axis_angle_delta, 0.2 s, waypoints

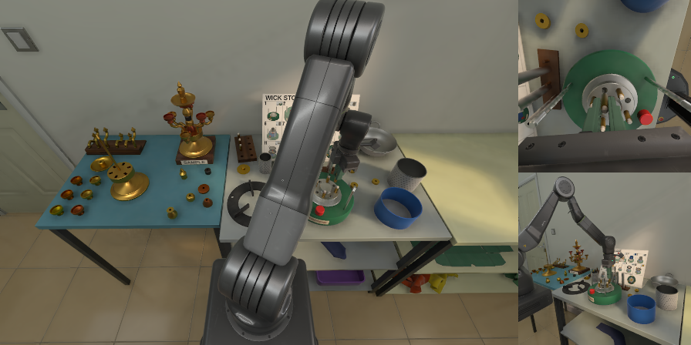R 480 -290 926, -1 0 -100, -99 -16 0, 10. Base. Head 0 48. Camera -89 -1 1575, 67 0 -74, 0 -100 0

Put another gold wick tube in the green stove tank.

position: 0.0 0.0 -0.4; gripper: 0.7
base: 0.0 0.0 0.0
